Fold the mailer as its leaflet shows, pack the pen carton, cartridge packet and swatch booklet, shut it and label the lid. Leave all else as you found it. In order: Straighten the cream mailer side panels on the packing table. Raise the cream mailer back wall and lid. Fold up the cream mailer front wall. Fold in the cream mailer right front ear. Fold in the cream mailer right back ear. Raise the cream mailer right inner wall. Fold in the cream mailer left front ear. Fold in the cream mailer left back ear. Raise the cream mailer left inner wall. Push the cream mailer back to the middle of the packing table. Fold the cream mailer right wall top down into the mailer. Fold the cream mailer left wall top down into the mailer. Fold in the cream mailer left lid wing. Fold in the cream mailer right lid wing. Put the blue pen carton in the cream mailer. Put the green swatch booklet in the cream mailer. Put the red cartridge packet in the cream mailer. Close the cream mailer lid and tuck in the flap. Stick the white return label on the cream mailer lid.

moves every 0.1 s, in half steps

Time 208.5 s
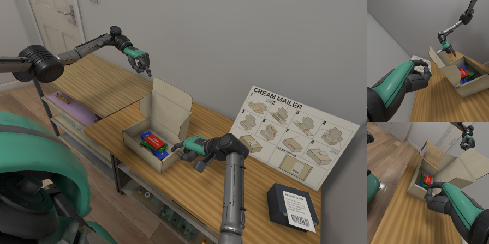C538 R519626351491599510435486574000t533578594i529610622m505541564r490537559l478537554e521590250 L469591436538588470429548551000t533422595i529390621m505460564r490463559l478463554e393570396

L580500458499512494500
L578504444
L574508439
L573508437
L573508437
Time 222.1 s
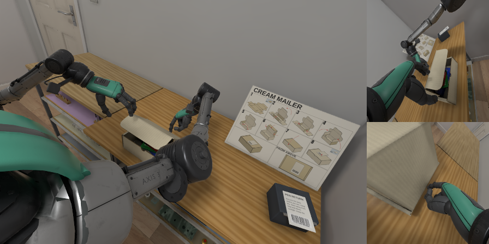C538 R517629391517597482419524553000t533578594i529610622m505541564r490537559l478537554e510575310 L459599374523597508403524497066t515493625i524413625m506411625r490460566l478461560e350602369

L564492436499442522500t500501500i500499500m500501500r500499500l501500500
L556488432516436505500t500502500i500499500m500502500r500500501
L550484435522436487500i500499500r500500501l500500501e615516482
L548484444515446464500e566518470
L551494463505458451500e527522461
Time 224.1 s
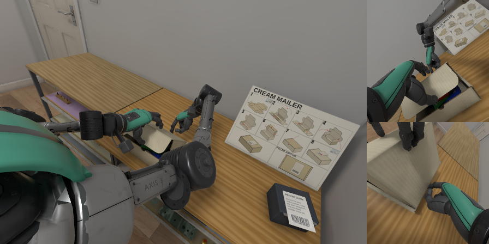C538 R518629388517597482419524553000t533578594i528610621m505541564r490537559l478537554e512577307 L486610364530589534441545434067t515494625i524413626m506413625r490460566l478461560e383612361

L513526520
L513528520500500500500
L514528521496500502500t501497500
L517526523494500505500e507494510
Ri501499500 L516526525488500509500
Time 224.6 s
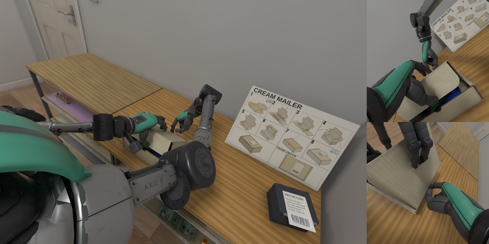C538 R518629389517597483419524554000t533578594i526610622m505541564r490537559l478537554e512576307 L490618370528591531439542432068t516496624i524413626m506413625r490460565l478461560e383611362

L516526525482500517500t500495500
L515524519477500520500
Ri504500499 L507520508479500517500t499493500
Ri505501499 L500518497486502512500t499493500
L496514495491502508500t499493500
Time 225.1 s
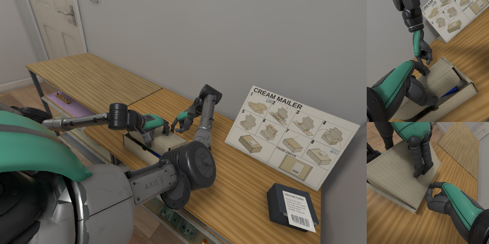C538 R518629389517597482419524554000t533578594i527609621m505541564r490537559l478537554e511576307 L491624372514598516435521427068t515496624i524412625m506412625r490460566l478461560e389610362

Ri505501500 L496512495494500505500t499492500
Ri505500500 L496512495496500505500
L496514495496500505500t500494500
Ri506500500 Lt500492500i500503500m500504500r500500499l501500498
Lt500491500i500504500m500505500r500500497
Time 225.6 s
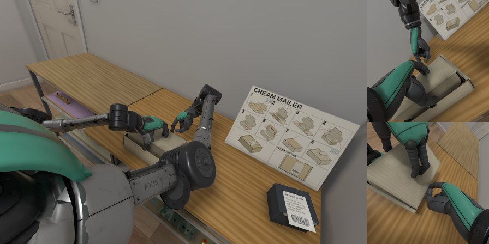C538 R518629389517597482419524554000t533578594i528609621m505541564r490537559l478537554e511576307 L491625371512598514435519427069t515496624i524412625m506411625r490460565l479461559e389610361

Lt500489500i500505500l501500497
Lt500488500m500505500r500500497
Ri505501499 Lt500489500r500500497l500500497
Lr500500497
Lt500491500i500503500r500500497l500500498
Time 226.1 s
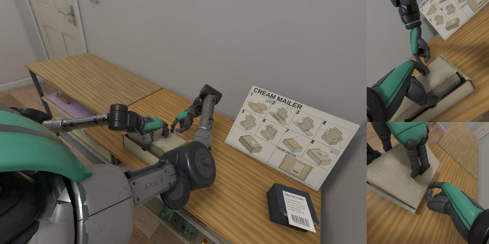C538 R518629389517597482420524554000t533578594i529609621m505541564r490537559l478537554e512576307 L491625371513598514435519427068t515495624i524413625m506412625r491460561l479460555e389610361

Lm500504500l500500498
L498506499494500505500t500494501i500501501m500502501
Ri505501500 L497506498490500507500t500501501i500495501m500496501r500500502l500500502
L495508496487500510500t500509501i500490501m500490501r500500504
Ri505502499 L495510496487500510500t499509500i500491500m500490501r500501504l500501505
